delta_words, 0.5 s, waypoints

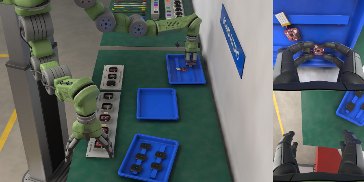R -161 895 964, 0 100 0, 99 0 13, 126, tips 18 -74 147, 18 74 147, -18 74 147, -18 -74 147. L 298 1076 1894, 0 100 0, 2 0 100, 24, tips 18 21 130, 18 -18 130, -18 -20 130, -18 20 130. Base. Camera 1883, 0 55 83, 100 0 0

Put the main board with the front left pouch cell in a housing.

R right 0i500500500m500500500r500500500 L left 2 up 41 near 3 cw 1 close 15t500496498i500506498m500507497r500492497 B500500500
